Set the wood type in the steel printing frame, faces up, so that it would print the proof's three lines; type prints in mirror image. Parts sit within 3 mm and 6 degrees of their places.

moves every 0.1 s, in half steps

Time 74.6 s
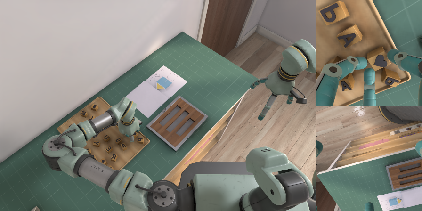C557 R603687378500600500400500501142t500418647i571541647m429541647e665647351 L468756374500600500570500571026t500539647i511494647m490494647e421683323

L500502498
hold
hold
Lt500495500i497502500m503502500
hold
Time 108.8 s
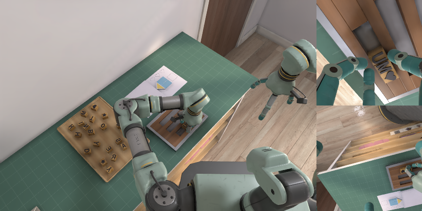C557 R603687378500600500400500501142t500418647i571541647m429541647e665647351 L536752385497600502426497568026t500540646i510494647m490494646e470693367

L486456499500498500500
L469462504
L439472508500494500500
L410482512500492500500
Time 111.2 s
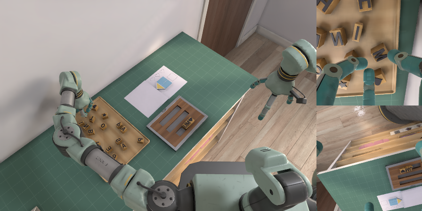C557 R603687378500600500400500501142t500418647i571541647m429541647e665647351 L410749403500600500405500532026t500540646i510494647m490494646e427683334

hold
hold
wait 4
L505496497
hold
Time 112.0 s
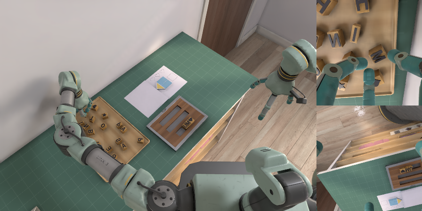C557 R603687378500600500400500501142t500418647i571541647m429541647e665647351 L410749403500600500405500532026t500540646i510494647m490494646e428683335

hold
hold
L506502501
L507508506
L507514506
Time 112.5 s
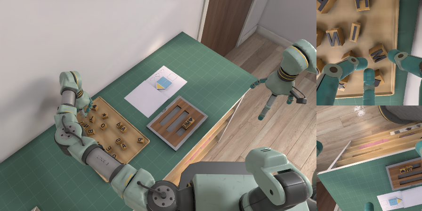C557 R603687378500600500400500501142t500418647i571541647m429541647e665647351 L410751404500600500405500532026t500540646i510494647m490494646e428683335

L504516501
L504520499
L503520496
L503518496
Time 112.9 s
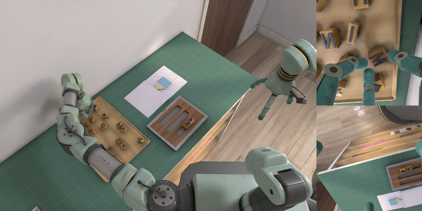C557 R603687378500600500400500501142t500418647i571541647m429541647e665647351 L411755404500600500405500532026t500540646i510494647m490494646e429685336

L503514496
hold
hold
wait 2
Lt500494500i497502500m503502500
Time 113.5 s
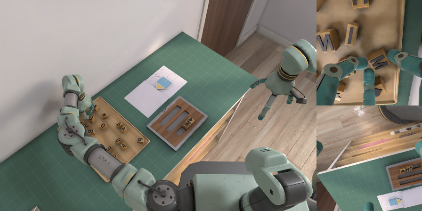C557 R603687378500600500400500501142t500418647i571541647m429541647e665647351 L411756404500600500405500532026t500540646i510494647m490494646e429686336

hold
hold
Lt500495500i497502499m502502500
Lt500493500i496503499m503503500
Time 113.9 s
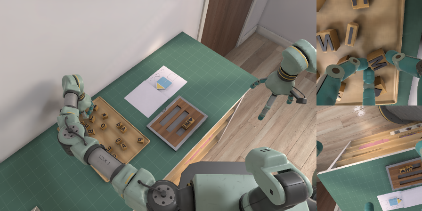C557 R603687378500600500400500501142t500418647i571541647m429541647e665647351 L411756404500600500405500532021t500536647i508495647m492495647e429686336

Lt500491499i495504498m502503500
Lt500490498i495505497m503504499
Li496506497m503506498
Lt500493497i498506497m503506497
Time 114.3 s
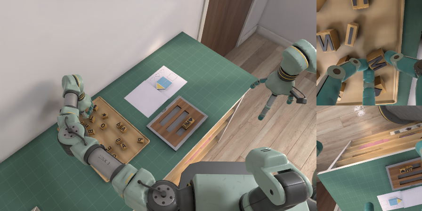C557 R603687378500600500400500501142t500418647i571541647m429541647e665647351 L411756404500600500405500532019t500534648i507495647m492495648e429686336

hold
hold
hold
hold
L502486498
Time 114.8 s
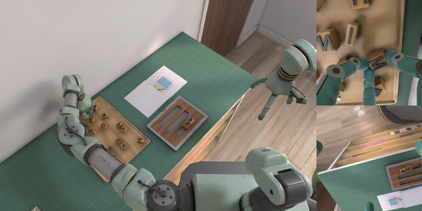C557 R603687378500600500400500501142t500418647i571541647m429541647e665647351 L411756404500600500405500532019t500535647i507495647m493496647e429686336

L502474498
L502458498
L505452495
L516452493
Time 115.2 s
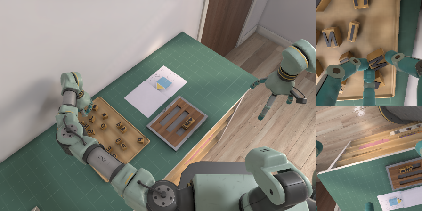C557 R603687378500600500400500501142t500418647i571541647m429541647e665647351 L411751404500600500405500532019t500535647i507496647m493496647e428684336

L531456490502502500500
L558468486502506502500
L588480480502508502500
L622490474502512502500
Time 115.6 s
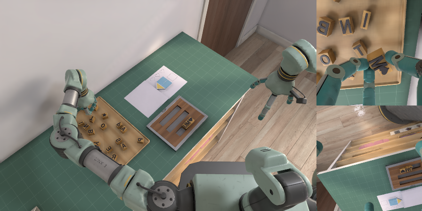C557 R603687378500600500400500501142t500418647i571541647m429541647e665647351 L419746402499600501406499534019t500535647i507496647m493496647e425681331

L643494471502514502500
L656496467502516502500
L660498466502516502500
L660498466502516502500
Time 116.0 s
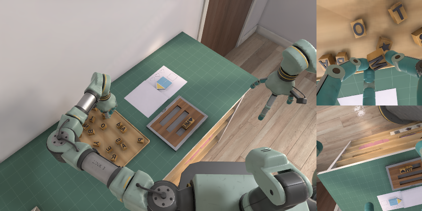C557 R603687378500600500400500501142t500418647i571541647m429541647e665647351 L444745398497600502409496542019t500535647i507496647m493496647e424682329

L660498466504516503500
L660496468504516503500
L660498466502516502500e543506560
L660498466502516502500
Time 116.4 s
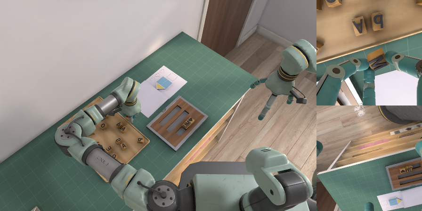C557 R603687378500600500400500501142t500418647i571541647m429541647e665647351 L471746393495600505414493550019t500535647i507496647m493496647e429684336

L660498466502516502500
L660498466502516502500
L660500468501516504500
L656504467501516504500
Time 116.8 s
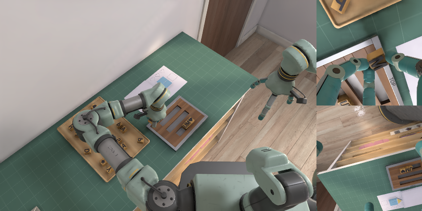C557 R603687378500600500400500501142t500418647i571541647m429541647e665647351 L499746388493600506419491558019t500535647i507496647m493496647e441685350

L652508468501516504500
L635510471502514502500
L618512474502512502500
L590510480
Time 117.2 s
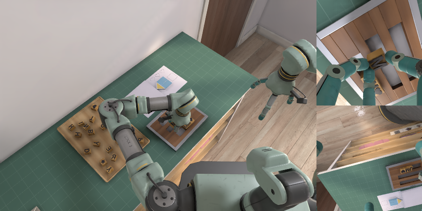C557 R603687378500600500400500501142t500418647i571541647m429541647e665647351 L523748383491599508425488565019t500535647i507496647m493496647e460688363

L564510485500506500500
L539506490500504500500
L520506494
L507502495
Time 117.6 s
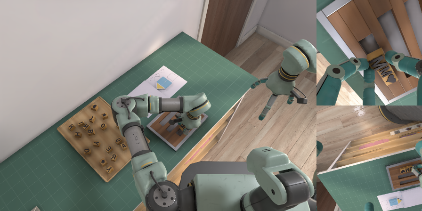C557 R603687378500600500400500501142t500418647i571541647m429541647e665647351 L532749381491599508427488567019t500535647i507496647m493496647e468689367

hold
hold
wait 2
L498498500
L496498499
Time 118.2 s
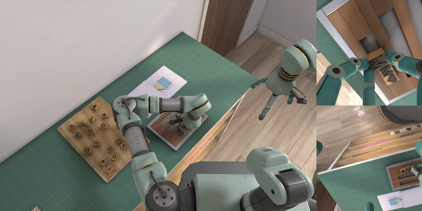C557 R603687378500600500400500501142t500418647i571541647m429541647e665647351 L533750381491599508427488567019t500535647i507496647m493496647e469690367

hold
hold
L498498498
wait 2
L500508498
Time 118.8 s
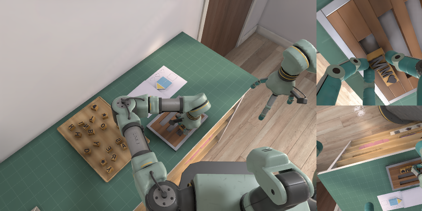C557 R603687378500600500400500501142t500418647i571541647m429541647e665647351 L532750381491599508427488567019t500535647i507496647m493496647e468690367

L500518498
L500524498
L500520498
L501512496
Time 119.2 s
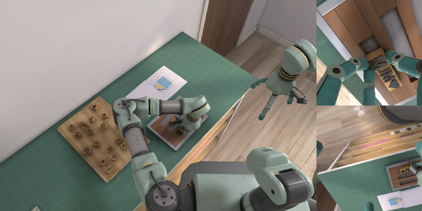C557 R603687378500600500400500501142t500418647i571541647m429541647e665647351 L532754381491599508427488567019t500535647i507496647m493496647e468692366

L501504496500502498500
L498500498494502491500
L496498501487500483500
L493502503485500483500
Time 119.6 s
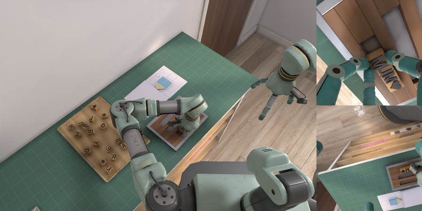C557 R603687378500600500400500501142t500418647i571541647m429541647e665647351 L532754381497600504427495568019t500536647i507496647m493496647e466694365

L497506504490500488500
L500506502495500495500
L504504503
hold
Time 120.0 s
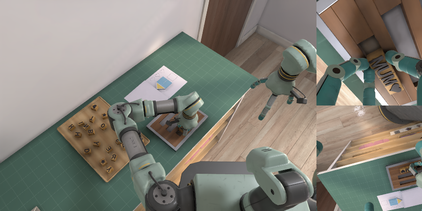C557 R603687378500600500400500501142t500418647i571541647m429541647e665647351 L533756382500600500427500568019t500536647i507496647m493496647e464696364

L503498496
L501498496
hold
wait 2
Lt500505500i502499500m498499500
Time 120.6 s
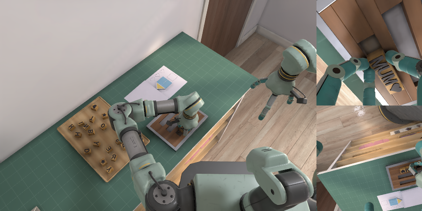C557 R603687378500600500400500501142t500418647i571541647m429541647e665647351 L533756382500600500426500568019t500536647i508496647m493496647e465696364

Lt500508500i503498500m497498500
hold
Lt500505500
Lt500499500i500500501m499500500
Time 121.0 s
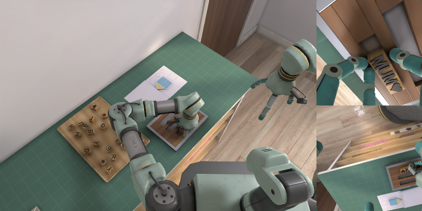C557 R603687378500600500400500501142t500418647i571541647m429541647e665647351 L533756382500600500427500568028t500544647i510494647m490495647e465696364

Lt500497500i499501500m501500500
Lt500496500
Li498501499
Li499500500
hold
Li501499500m499500500
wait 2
L498488498
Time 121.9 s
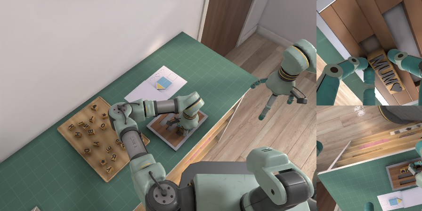C557 R603687378500600500400500501142t500418647i571541647m429541647e665647351 L533756382500600500427500568025t500540647i509494647m491495647e465696364

L498476498
L500464498
L498458500
L487456501
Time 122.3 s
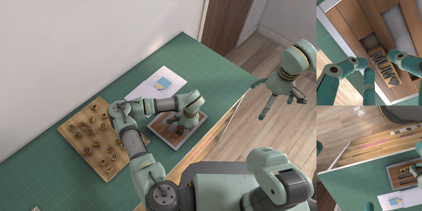C557 R603687378500600500400500501142t500418647i571541647m429541647e665647351 L533751382500600500427500568025t500540647i510494647m490495647e465694364

L470460506500498500500
L440470514500494500500
L411482524500490500500
L377490533500488500500
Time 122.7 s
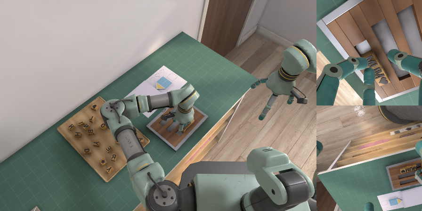C557 R603687378500600500400500501142t500418647i571541647m429541647e665647351 L525746384500600500425500566025t500540647i510494647m490495647e458689362

L355494539500486500500
L340496544500484500500
L337498546500484500500
L337498546500484502500
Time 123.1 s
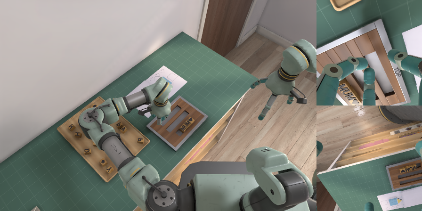C557 R603687378500600500400500501142t500418647i571541647m429541647e665647351 L498746392501600500419501559025t500540647i510494647m490495647e441686350

L338498544500484502500
L338496544502484502500
L337496546502484500500
L339498546502484500500
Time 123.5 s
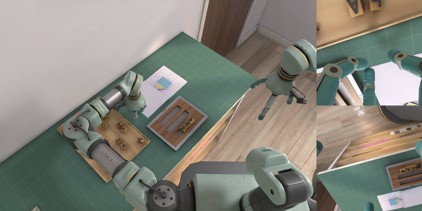C557 R603687378500600500400500501142t500418647i571541647m429541647e665647351 L470746400500600500414500551025t500540647i510494647m490495647e432684340

L339500546500482500500
L342504545502484502500
L348506542502484502500
L364508537502486502500
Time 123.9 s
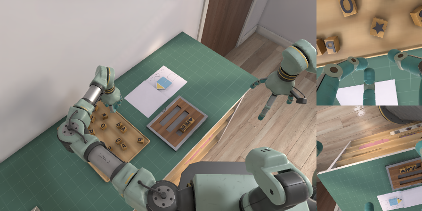C557 R603687378500600500400500501142t500418647i571541647m429541647e665647351 L442747408501600500409501542025t500540647i510494647m490495647e430683338

L381510532502488502500
L411510524502490502500
L435508517
L463506511500496502500
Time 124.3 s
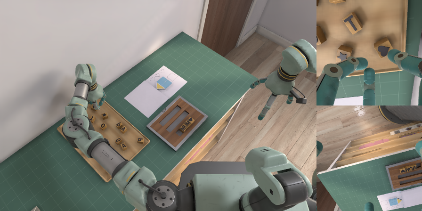C557 R603687378500600500400500501142t500418647i571541647m429541647e665647351 L424749413501600500407500536025t500540647i510494647m490495647e433683342

L481504504
hold
hold
hold
L503496496
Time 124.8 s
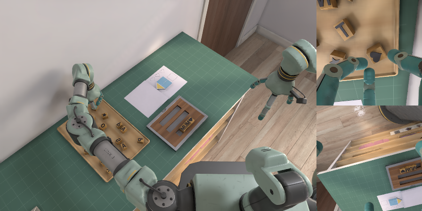C557 R603687378500600500400500501142t500418647i571541647m429541647e665647351 L421750414500600500406500535025t500540647i510494647m490495647e435683344

hold
L505496497
L505494497
hold
hold
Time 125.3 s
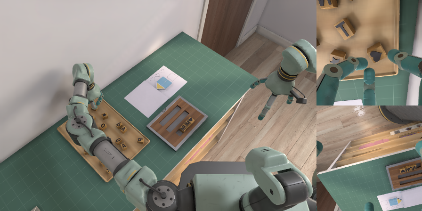C557 R603687378500600500400500501142t500418647i571541647m429541647e665647351 L421749414500600500406500535025t500540647i510494647m490495647e435683344

hold
L507508497502498500500
L509518498502496500500
L509528498
L504528499
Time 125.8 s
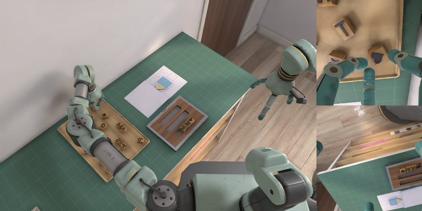C557 R603687378500600500400500501142t500418647i571541647m429541647e665647351 L422752414500600501406500534025t500540647i510494647m490495647e435685344

L502522498
L503516496
L503506496
hold
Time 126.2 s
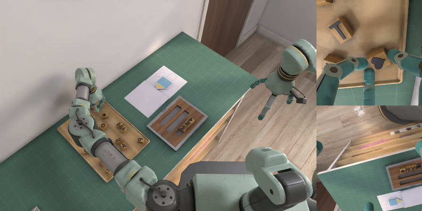C557 R603687378500600500400500501142t500418647i571541647m429541647e665647351 L422756414500600500406500534025t500540647i510494647m490495647e436687344

hold
hold
Lt500494500i497502500m503501500
hold
hold
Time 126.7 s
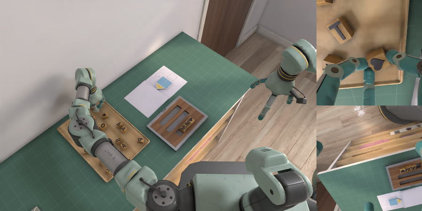C557 R603687378500600500400500501142t500418647i571541647m429541647e665647351 L422756414500600501406500534022t500537647i508495647m492495647e436687344

Lt500495499i498502499m502502499
Lt500493498i497503498m503504498
Lt500491498i496504498m503505498
Lt500490497i495505497m504506497
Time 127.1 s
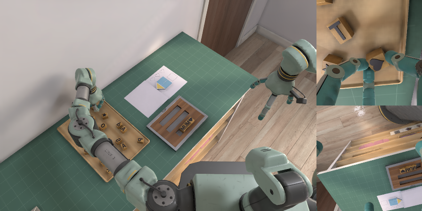C557 R603687378500600500400500501142t500418647i571541647m429541647e665647351 L422756414500600501406500534019t500535647i507495647m493495647e436687344

Lt500489497m504507496
Li496506497
hold
hold
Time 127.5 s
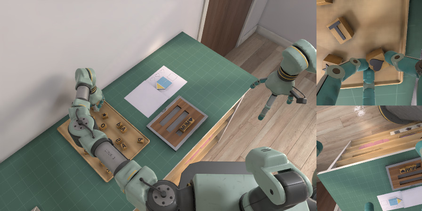C557 R603687378500600500400500501142t500418647i571541647m429541647e665647351 L422756414500600501406500534019t500534647i507495647m493495647e436687344

L503486496
L503474496
L503460496
L505452497500502500500
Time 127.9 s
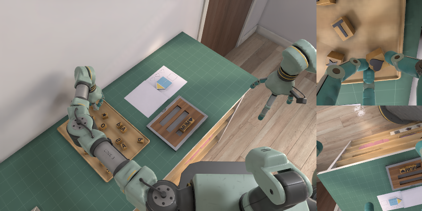C557 R603687378500600500400500501142t500418647i571541647m429541647e665647351 L422752414500600501406500534019t500534647i507495647m493495647e435685344

L511452494500510500500
L523456488498522500500
L544468483498542500500
L566478477498564500500
